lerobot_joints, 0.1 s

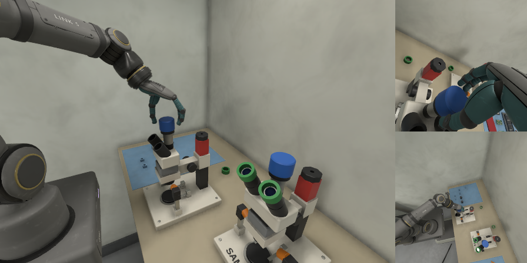R joints -66 -23 -34 125 -52 64 82, 396 67 1087, 1 0 -100, 87 -49 1, 57, tips 13 5 105, 18 74 106, 3 74 106. Torso joints 549. Base. Camera 258 -405 1284, 40 81 -44, 89 -45 -1
{"j1.pos": -66.4, "j2.pos": -22.7, "j3.pos": -34.0, "j4.pos": 124.8, "j5.pos": -51.7, "j6.pos": 64.1, "j7.pos": 81.6, "grip.pos": 71, "thumb_x.pos": 12.8, "thumb_y.pos": 4.6, "thumb_z.pos": 104.7, "index_x.pos": 18.0, "index_y.pos": 74.1, "index_z.pos": 105.7, "middle_x.pos": 3.4, "middle_y.pos": 74.2, "middle_z.pos": 105.7, "t1.pos": 549.4, "forward.pos": 0.0, "left.pos": 0.0, "turn_left.pos": 0.0}

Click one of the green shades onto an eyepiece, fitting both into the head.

{"j1.pos": -68.3, "j2.pos": -22.8, "j3.pos": -33.8, "j4.pos": 117.0, "j5.pos": -49.9, "j6.pos": 70.5, "j7.pos": 75.2, "grip.pos": 70, "thumb_x.pos": 12.8, "thumb_y.pos": 6.0, "thumb_z.pos": 104.6, "index_x.pos": 18.1, "index_y.pos": 73.1, "index_z.pos": 105.7, "middle_x.pos": 3.4, "middle_y.pos": 72.7, "middle_z.pos": 105.7, "t1.pos": 549.2, "forward.pos": 0.0, "left.pos": 0.1, "turn_left.pos": 0.0}
